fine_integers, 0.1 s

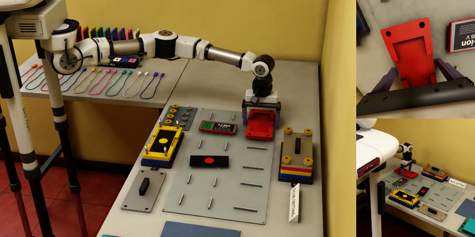R 904 92 21, 1 1 -100, -100 9 -1, 104. Base. Camera 827 -1415 929, -13 85 -51, 99 12 -4
90397,9230,2077,-21090,23155,-19,10402,0,0,0

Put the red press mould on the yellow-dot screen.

90410,9236,2058,-21093,23151,-34,6402,-13,1,0
